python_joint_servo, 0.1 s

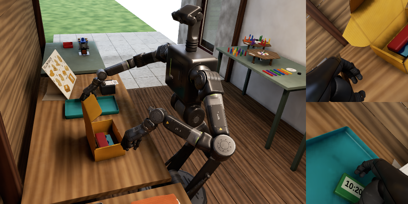R joints 29 62 -41 72 75 -37 -10, 494 -490 829, 0 0 -100, 99 13 0, 71, tips 15 4 125, 24 90 126, 6 90 125, -10 40 66, -22 39 60. L joints 13 56 -26 132 32 -71 39, 390 233 953, 9 -3 -100, -97 20 -9, 22, tips 15 -28 125, 24 -65 125, 7 -65 125, -10 -40 66, -21 -39 59. Torso joints 373. Base. Camera 656 1136 1728, -33 -81 -48, -94 35 5
right.servo_j([0.498, 1.080, -0.722, 1.253, 1.315, -0.645, -0.173])
right.gripper.move(0.071)
right.move_thumb(0.015, 0.004, 0.125)
right.move_index(0.024, 0.090, 0.126)
right.move_middle(0.006, 0.090, 0.125)
right.move_ring(-0.010, 0.040, 0.066)
right.move_little(-0.022, 0.039, 0.060)
left.servo_j([0.221, 0.974, -0.453, 2.308, 0.563, -1.231, 0.683])
left.gripper.move(0.022)
left.move_thumb(0.015, -0.028, 0.125)
left.move_index(0.024, -0.065, 0.125)
left.move_middle(0.007, -0.065, 0.125)
left.move_ring(-0.010, -0.040, 0.066)
left.move_little(-0.021, -0.039, 0.059)
torso.move(0.373)
base.move(0.000, 0.000, 0.000)

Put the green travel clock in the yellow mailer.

right.servo_j([0.490, 1.063, -0.724, 1.230, 1.316, -0.630, -0.189])
right.gripper.move(0.072)
right.move_ring(-0.010, 0.040, 0.065)
right.move_little(-0.021, 0.039, 0.060)
left.move_middle(0.007, -0.064, 0.126)
